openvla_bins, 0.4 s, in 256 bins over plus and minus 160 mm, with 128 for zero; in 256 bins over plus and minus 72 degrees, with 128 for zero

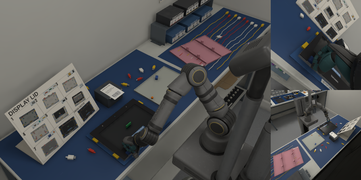R -31 288 1362, 0 73 68, -75 -45 48, 0, tips 14 34 90, 16 42 91, 5 37 62. Base. Camera 1169, 0 -73 -68

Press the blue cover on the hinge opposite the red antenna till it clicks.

129 132 132 128 128 128 0 128 130 126 129 125 126 128 128 126 128 128 128
